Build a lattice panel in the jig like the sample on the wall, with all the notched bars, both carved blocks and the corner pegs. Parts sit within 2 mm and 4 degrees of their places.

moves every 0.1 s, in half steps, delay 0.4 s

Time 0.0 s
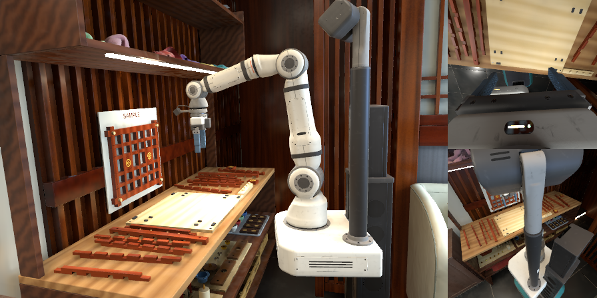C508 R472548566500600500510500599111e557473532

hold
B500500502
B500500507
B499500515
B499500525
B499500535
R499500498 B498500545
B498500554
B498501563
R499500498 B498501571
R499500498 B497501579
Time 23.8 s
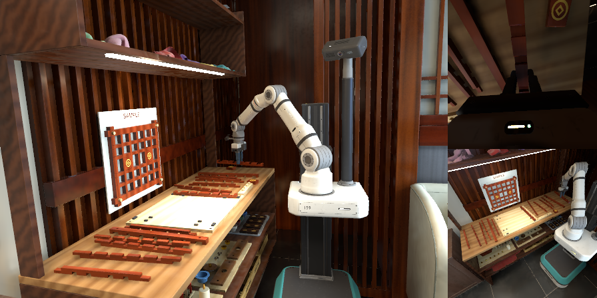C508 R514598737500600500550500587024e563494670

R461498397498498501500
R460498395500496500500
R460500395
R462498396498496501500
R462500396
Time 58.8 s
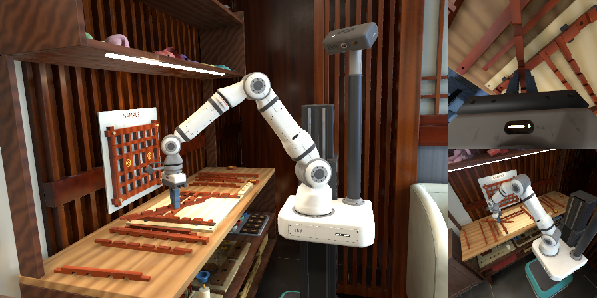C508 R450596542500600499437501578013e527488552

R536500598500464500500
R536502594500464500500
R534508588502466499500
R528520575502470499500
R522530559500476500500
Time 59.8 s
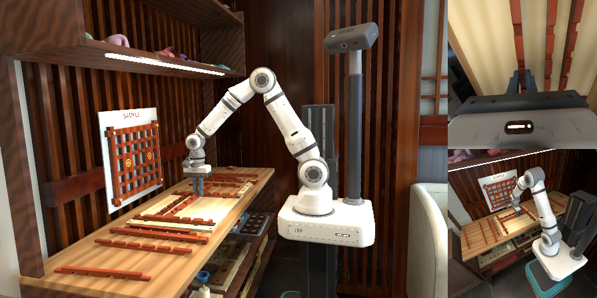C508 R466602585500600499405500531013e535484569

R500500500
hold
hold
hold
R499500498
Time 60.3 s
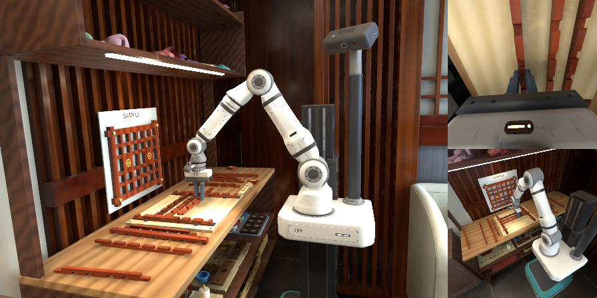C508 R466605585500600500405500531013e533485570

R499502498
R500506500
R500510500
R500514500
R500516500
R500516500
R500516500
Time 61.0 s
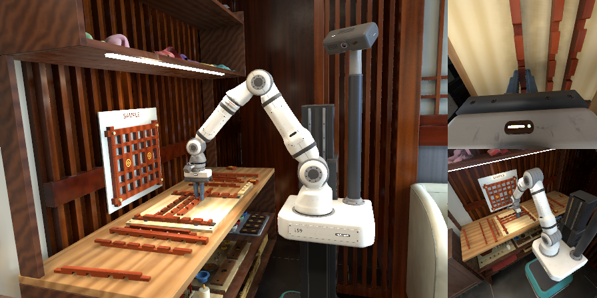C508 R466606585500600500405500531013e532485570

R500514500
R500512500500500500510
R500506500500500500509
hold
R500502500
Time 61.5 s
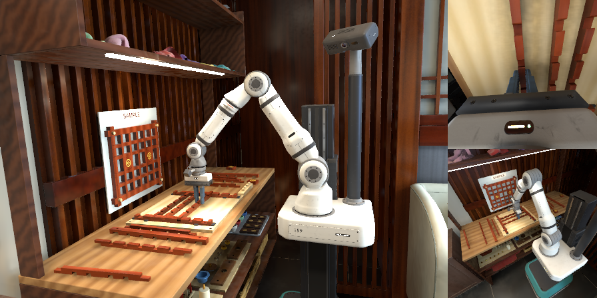C508 R466611585500600500405500531013e530487570

hold
hold
hold
R500478500
R498456497
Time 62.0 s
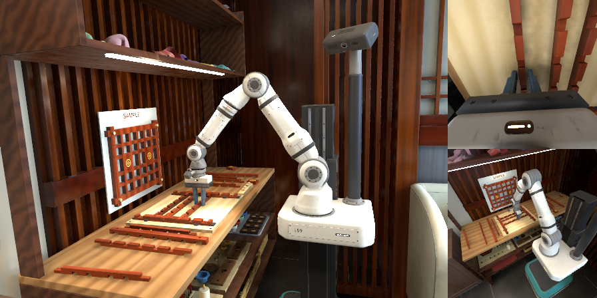C508 R466612585500600500405500531022e529487571

R492436481500492500500
R486434461500482500500
R479452439500472500500
R475476426500464500500
R472492421500462500500
R470498419500462500500
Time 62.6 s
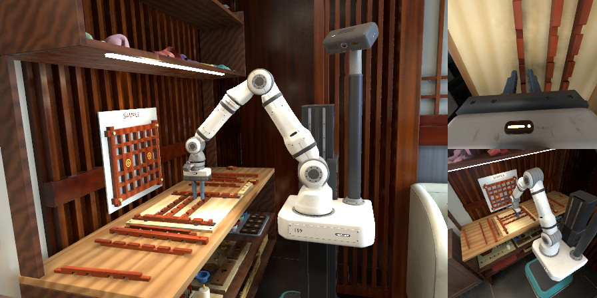C508 R464600581500600500403500525022e535484567

R470500419500462500500
R470502419498462501500
R472500421498462501500
R472498421498462501500
R472500421500462500500
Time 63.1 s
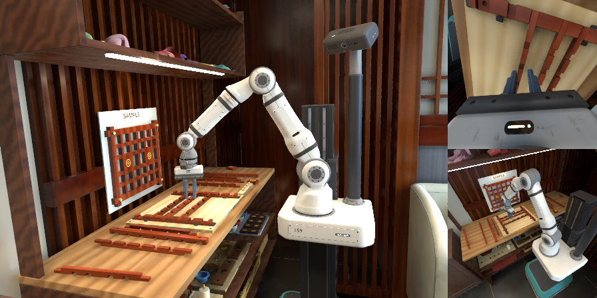C508 R457597561500600500400500491022e533484559

R472500421500462500500
R470500419500462500500
R469500420498462501500
R472500421498462501500
R472500421498462501500
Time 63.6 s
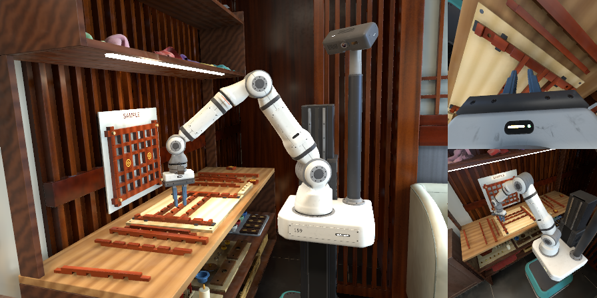C508 R450597540500600500409500458022e527488551

R470500419500464500500
R470500419500464500500
R472500421500462500500
R472500421498462501500
R473502422498462501500
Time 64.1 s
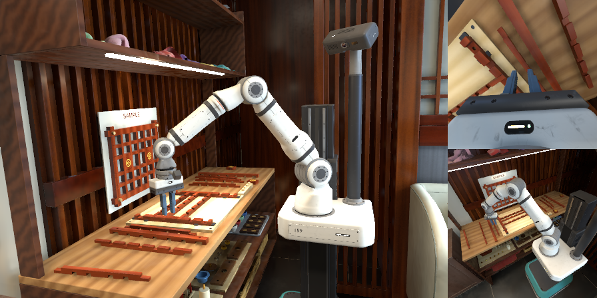C508 R442597518500600500429500429022e521494541

R472506425500464500500
R475520433500468500500
R479536442500474500500
R487542466498484501500
R496538486
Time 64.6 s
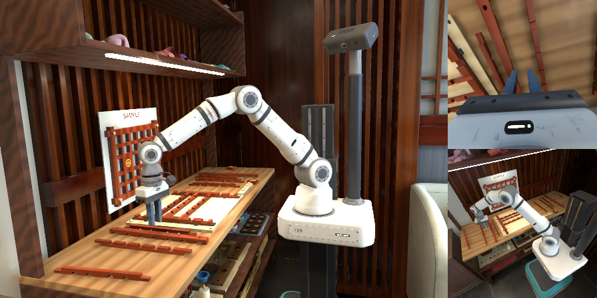C508 R435598498500600500457500410022e514503531

R500522500
hold
hold
R498500501
hold
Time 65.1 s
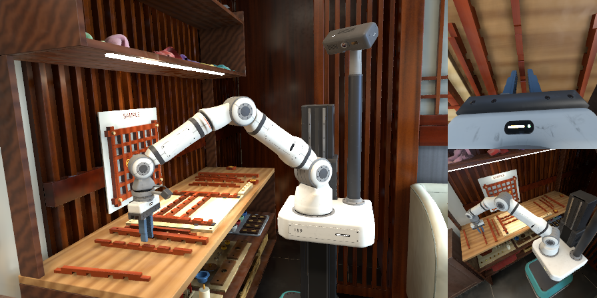C508 R432607490500600500469500405022e509510526

hold
hold
R501516502
R500532500
R500538500
R500530500
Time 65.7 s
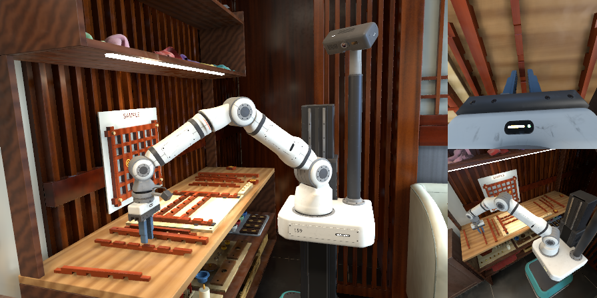C508 R432607490500600500469500405022e509510526

R501518502
hold
R500500500
R500500500500500500478
hold
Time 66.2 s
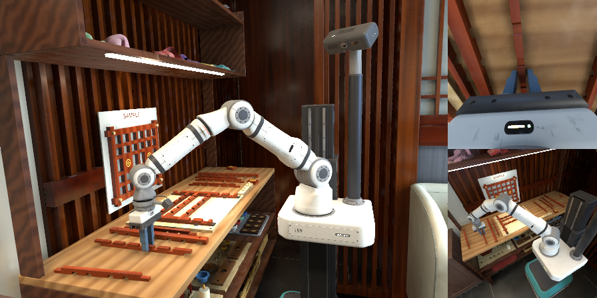C508 R432614490500600500469500405022e507513525

hold
hold
hold
hold
R500480500
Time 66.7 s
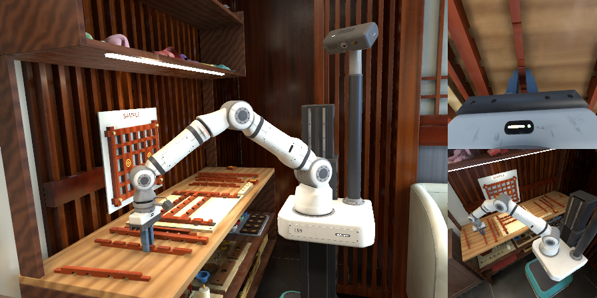C508 R432615490500600500469500405014e507513525

R500456500
R503430505500504500500
R507418514500508500500
R518430534500518500500
R528456553502530499500
R534482562502536499500
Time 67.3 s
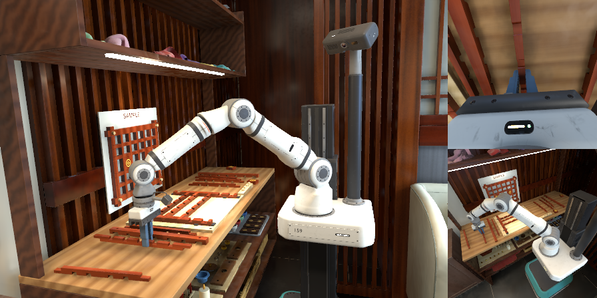C508 R432607490500600500468500405013e509510526

R533494565500536500500
R533498565500536500500
R533498565500536500500
R535500563500536500500
R535500563500536500500
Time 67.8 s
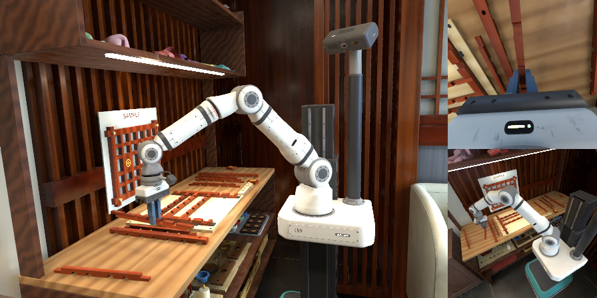C508 R439596503500600500445500416013e517498534

R535498563502536499500
R533498565502536499500
R533500565500536500500
R533500565500536500500
R535498563502536499500
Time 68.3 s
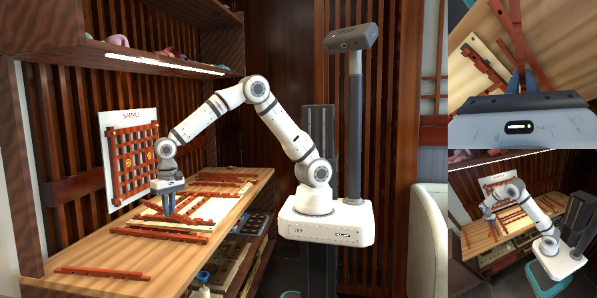C508 R447596520500600500421499439013e525491542

R534498562502536499500
R532500563500536500500
R533500565500536500500
R533498565500536500500
R534498562500536500500
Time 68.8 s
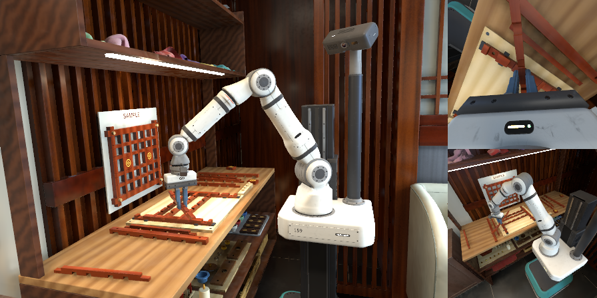C508 R456596537500600500405500468013e532485550

R534500562500536500500
R534500562502536499500
R532502563502536499500
R530508560500534500500
R526520550500528500500
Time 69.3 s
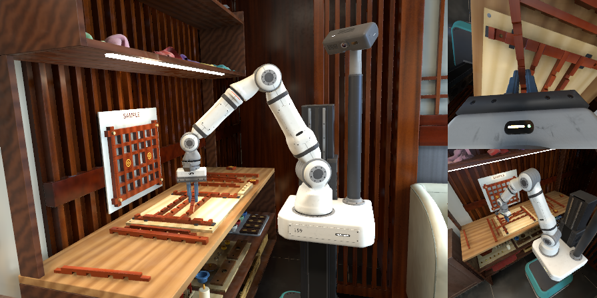C508 R465596553499600499400499501013e539481557

R521530539502522499500
R513536523502512499500
R506532508
R500520500
R499510498500500500500
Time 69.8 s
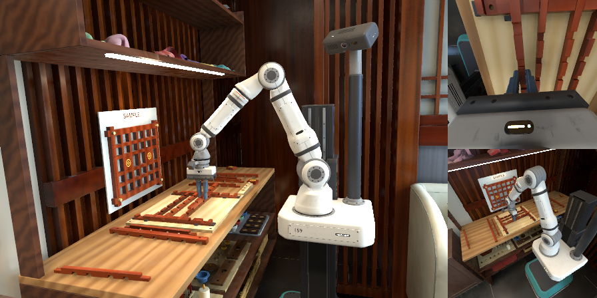C508 R472600568500600500404500529013e542480562

R500504500
hold
hold
hold
hold
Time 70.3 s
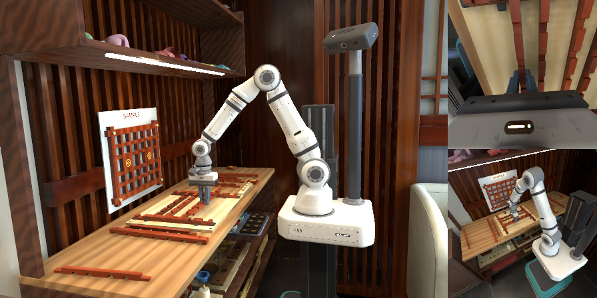C508 R472605569500600500405500531013e539482562

R500500500
R501502502
R501508502
R501514502
R500516500
R500516500
R500516500
R500518500
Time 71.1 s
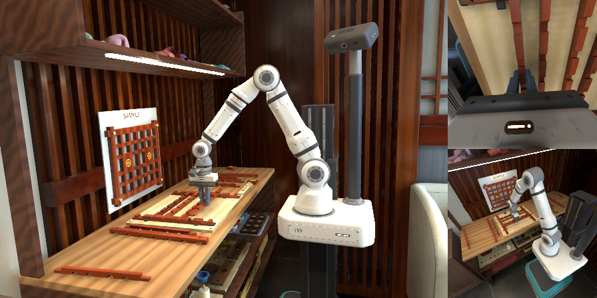C508 R473607569500600500405500531013e538482563

R500514500
R500510500500500500510
R500506500500500500509
hold
hold
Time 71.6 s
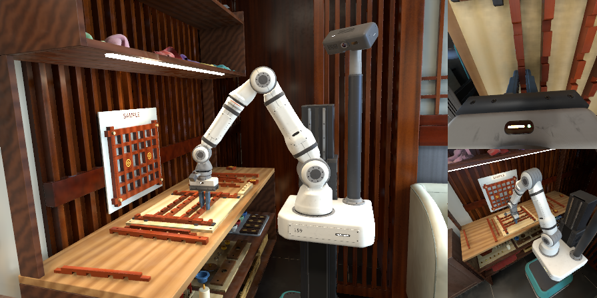C508 R472611569500600500405500531013e535484563

hold
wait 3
R500478500
R499456498500502500500
R492434491500510500500
R483430482500518500500
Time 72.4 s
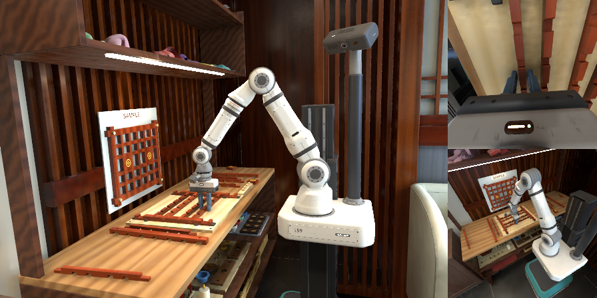C508 R472612569500600500405500531022e534484563

R475450473500528500500
R471476467500534500500
R466494463500538500500
R466498463500538500500
R467500464500540500500
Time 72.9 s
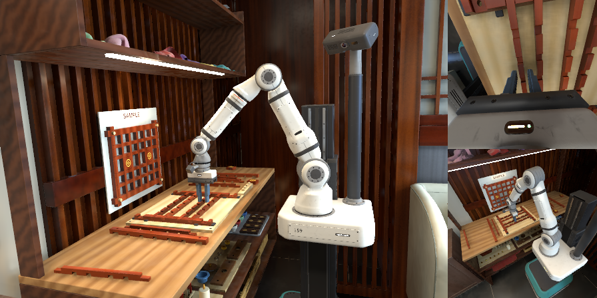C508 R470599566500600500408500539022e541480561

R467500464500540500500
R467500464500538500500
R467500464498538501500
R469500463498538501500
R469500463500538500500
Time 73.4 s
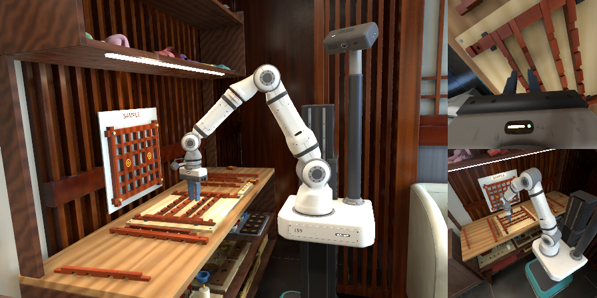C508 R462597557500600500427500569022e535483557

R467500464500538500500
R467502464500538500500
R467500464498538501500
R467500464498538501500
R467500464500538500500
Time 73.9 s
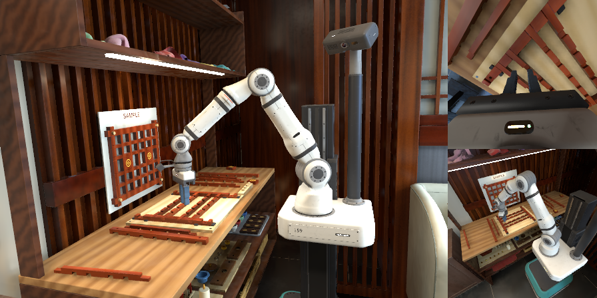C508 R453597547500600500455500589022e529487553

R469500463500538500500
R466498463500540500500
R467498464498540501500
R467502464498538501500
R470506465500536500500
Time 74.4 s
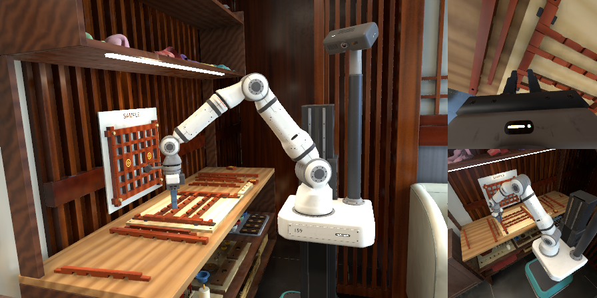C508 R445597538500600500489500599022e523491549

R472520468500532500500
R475534473500528500500
R486542486500518500500
R494540494
R500524500
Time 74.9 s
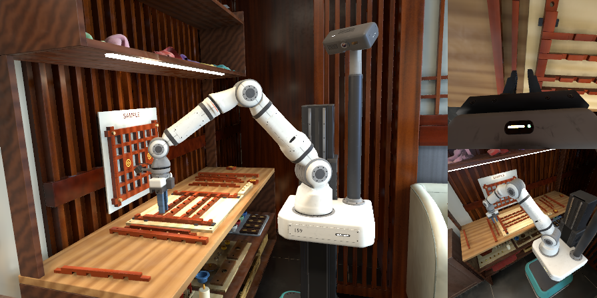C508 R436598528500600500523500597022e516497545

R500510500
hold
hold
hold
R500514500
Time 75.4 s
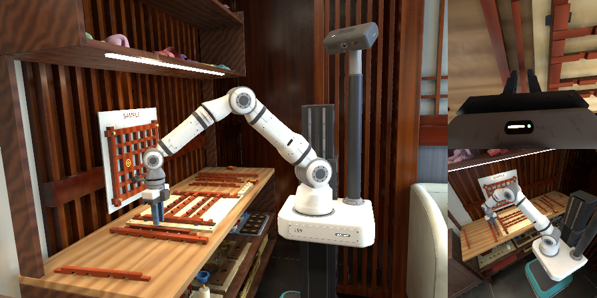C508 R434607525500600500534500594022e512501543

R500530500
R500538500
R500532500
R500520500
hold
hold
